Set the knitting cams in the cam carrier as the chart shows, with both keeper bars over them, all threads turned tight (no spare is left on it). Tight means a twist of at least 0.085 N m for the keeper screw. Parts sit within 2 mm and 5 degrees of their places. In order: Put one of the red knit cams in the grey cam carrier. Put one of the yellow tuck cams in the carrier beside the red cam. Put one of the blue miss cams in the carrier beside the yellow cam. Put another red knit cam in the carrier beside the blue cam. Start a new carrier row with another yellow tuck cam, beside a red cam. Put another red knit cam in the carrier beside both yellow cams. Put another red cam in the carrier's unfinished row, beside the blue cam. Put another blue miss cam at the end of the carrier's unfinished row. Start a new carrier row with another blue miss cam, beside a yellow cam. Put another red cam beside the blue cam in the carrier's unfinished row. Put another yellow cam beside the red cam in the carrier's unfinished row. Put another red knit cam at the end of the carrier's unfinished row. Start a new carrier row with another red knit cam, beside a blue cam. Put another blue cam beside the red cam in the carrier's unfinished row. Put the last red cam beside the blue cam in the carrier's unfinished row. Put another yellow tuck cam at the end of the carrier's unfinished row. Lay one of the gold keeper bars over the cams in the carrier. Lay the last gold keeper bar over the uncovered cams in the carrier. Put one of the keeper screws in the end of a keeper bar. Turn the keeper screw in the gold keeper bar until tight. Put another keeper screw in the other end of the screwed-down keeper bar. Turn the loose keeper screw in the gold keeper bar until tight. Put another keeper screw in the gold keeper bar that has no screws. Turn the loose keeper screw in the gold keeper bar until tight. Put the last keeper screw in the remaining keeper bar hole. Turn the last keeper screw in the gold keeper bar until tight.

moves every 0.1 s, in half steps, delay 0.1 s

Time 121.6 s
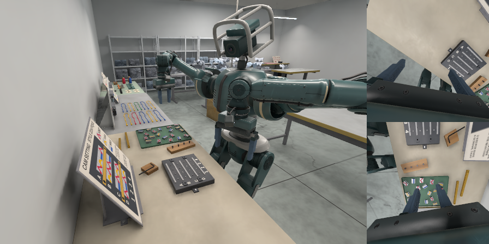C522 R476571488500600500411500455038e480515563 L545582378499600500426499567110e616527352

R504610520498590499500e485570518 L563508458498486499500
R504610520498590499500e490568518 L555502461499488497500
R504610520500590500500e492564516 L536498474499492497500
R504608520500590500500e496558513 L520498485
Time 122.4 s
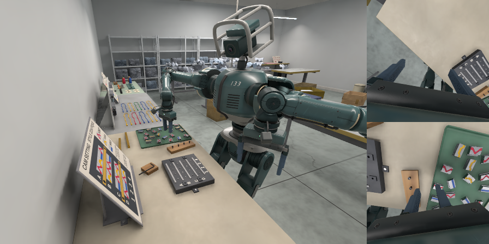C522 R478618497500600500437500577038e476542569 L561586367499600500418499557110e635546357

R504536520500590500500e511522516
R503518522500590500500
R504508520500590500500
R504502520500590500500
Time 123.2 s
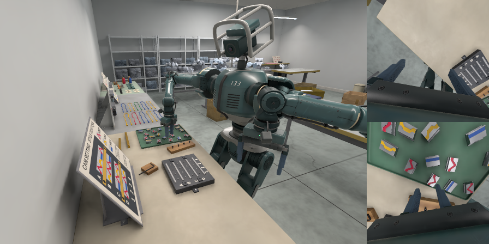C522 R479627507500600500562500578038e483548578 L561586367499600500418500557110e635546357

R503506516500568500500
R503514511500548500500
R501520504500526500500
R499520502
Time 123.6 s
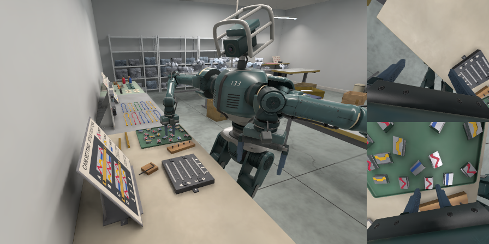C522 R480629510500600500593500537038e486549581 L561586367499600500418500557110e635546357

R500512500
hold
hold
hold
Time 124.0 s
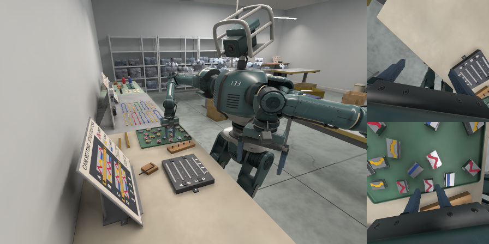C522 R480632510500600500594500534038e486550580 L561586367499600500418500557110e635546357

hold
R502504501500508500496
R504512501500516500500
R502524501500512500500
R500530500500506500500
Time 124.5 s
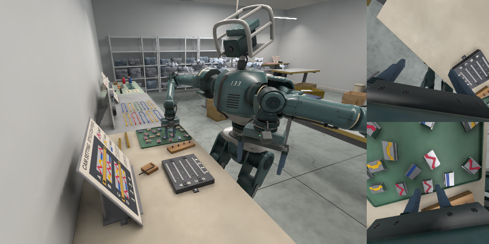C522 R480635510500600500596500527038e485550579 L561586367499600500418500557110e635546357

R500526500
R502516501
hold
hold
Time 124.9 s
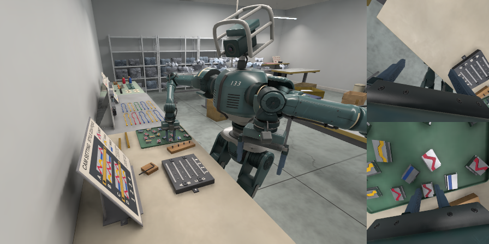C522 R481638510500600500597500526034e484551578 L561586367499600500418500557110e635546357

R500500500500500500479
hold
hold
hold
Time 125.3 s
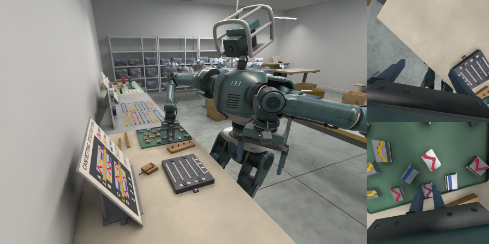C522 R481638510500600500597500526022e484551578 L561586367499600500418500557110e635546357

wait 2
R500488500
R500474500
R500448494500494500500
R502432482500484500500
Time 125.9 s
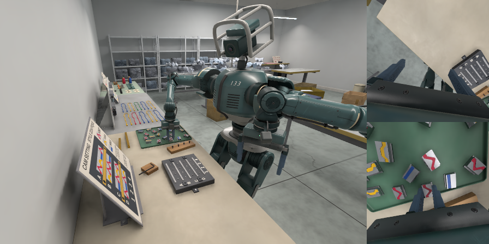C522 R480636510500600500597500526021e485551579 L561586367499600500418500557110e635546357

R506444458500460500500
R510468432500436500500e439488437
R510486413500420500500e423486409
R511496404500410500500e424490393
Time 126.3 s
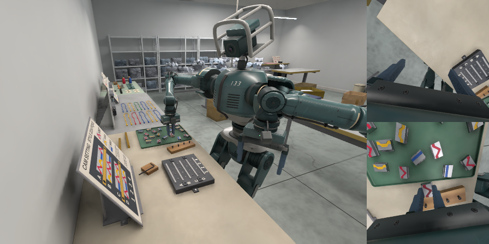C522 R482624499500600500581500559021e475548568 L561586367499600500418500557110e635546357

R514500401500408500500e432496387
R516500402498408499500e447496386
R516500402498408499500e460490386
R514500401497406501500
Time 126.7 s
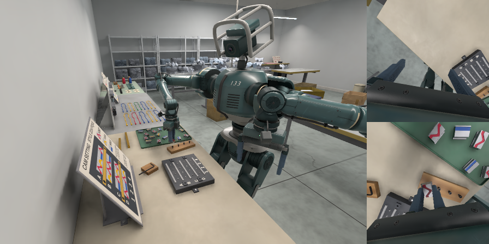C522 R485624480500600501532499595021e465547549 L561586367499600500418500557110e635545357

R514498401497406501500
R514498401498408499500
R513500403498408499500
R513500403497406501500
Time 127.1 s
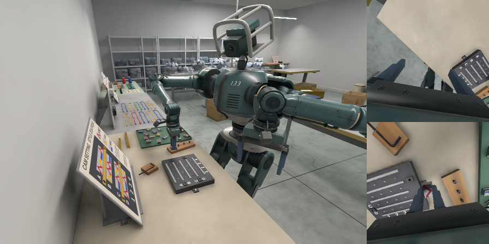C522 R488624459500600500463500593021e460546524 L561586367499600500418500557110e635545357

R514500401497406501500e511500404
R514498401497408501500e516500406
R514498401497408501500e526502408
R513500403500406500500
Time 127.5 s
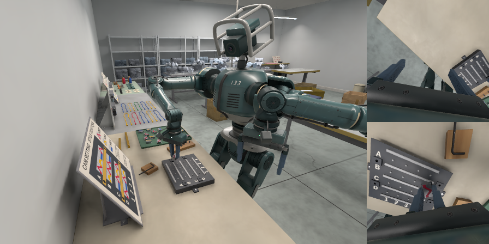C522 R491624437500600500412500547021e463546503 L561586367499600500418500557110e635545357

R513498405497408501500
R512500413497416501500
R509504435497438501500
R505508460498460499500
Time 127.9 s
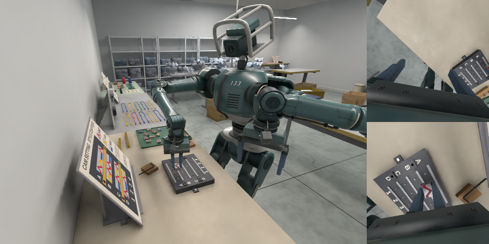C522 R494624417500600500402500482021e470549485 L561586367499600500418500557110e635545357

R500512481500480500500
R499514496
hold
hold
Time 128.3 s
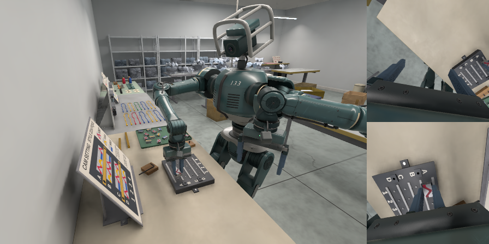C522 R494626411500600500407500464021e473551480 L561586367499600500418500557110e635545357

hold
hold
R500500500
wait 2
R500506500
R502512501501500503500
R502514501
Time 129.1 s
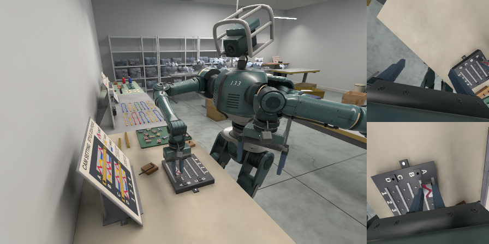C522 R494627411500600500407500464021e473551480 L561586367499600500418500557110e635545357

R502512501
R500514500
R500516500
R500514500
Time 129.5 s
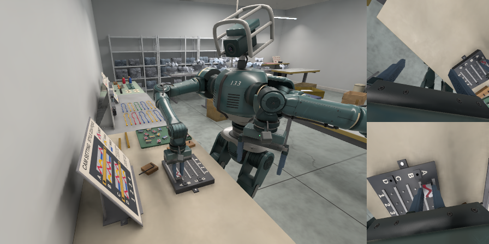C522 R495630411499600501407499464021e474553479 L561586367499600500418500557110e635545357

R500510500
R498508499
R500506500
R499504502
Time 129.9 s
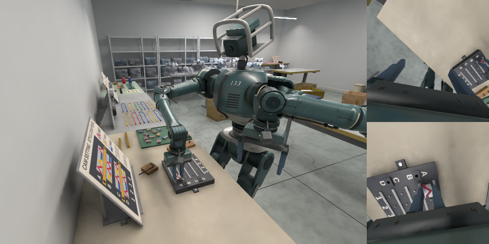C522 R495633411499600501407499464021e474555479 L561586367499600500418500557110e635545357

hold
hold
R500502500500502500510
R500502500500502500505
hold
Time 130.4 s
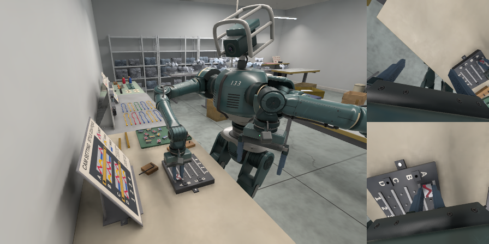C522 R495633411499600501407499465025e474555479 L561586367499600500418500557110e635545357

R500500500
R500494500
R500484500
R498474506500498500500
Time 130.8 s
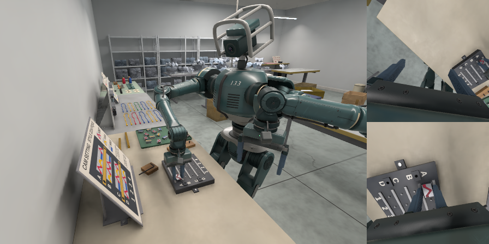C522 R495632411499600501406499465026e474554479 L561586367499600500418500557110e635545357

R494470513500494500500
R482478534500484500500
R463490566500470500500
R450498593500460500505 L500500500
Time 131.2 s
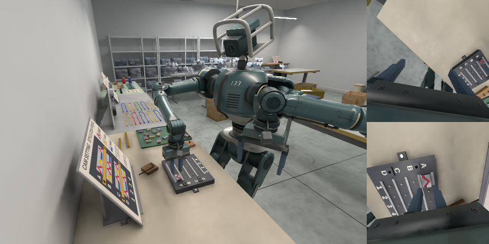C522 R492627417499600500410499456026e471551483 L561586367499600500418499557110e635545357

R443500609498454499500
R441500615500450500500
R438500616500448500500e475482618
R441502615500448500500e488482618
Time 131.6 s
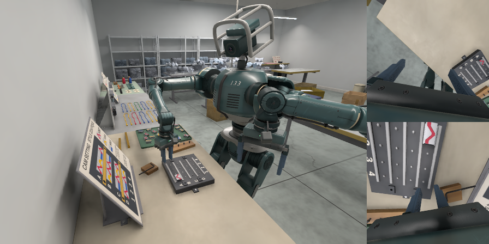C522 R479627441499600499431499428031e462548506 L561586367499600500418499557110e635546357

R438500616502450501500e498488621
R440500617502450501500e508492621
R438500616502448501500e518490618
R438502616502448501500e527494610
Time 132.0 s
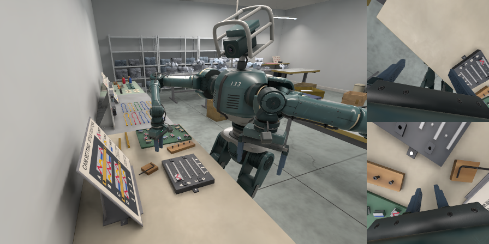C522 R466627466499600499463499407031e461545533 L561586367499600500418499557110e635546357

R439500615502448501500e534494606
R441500615502450501500
R439500615502450501500
R447508603502454501500
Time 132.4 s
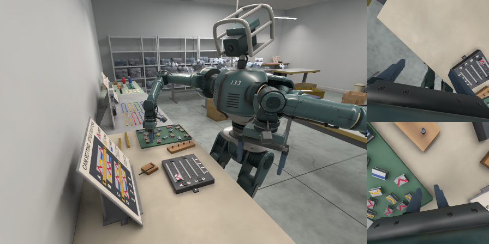C522 R453627491500600499500499400031e468544557 L561586367499600500418500557110e635545357

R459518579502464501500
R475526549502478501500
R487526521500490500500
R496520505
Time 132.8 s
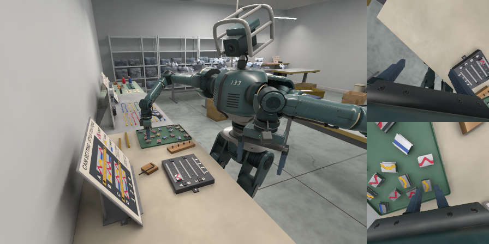C522 R445632506500600500523500403031e475546568 L561586367499600500418499557110e635545357

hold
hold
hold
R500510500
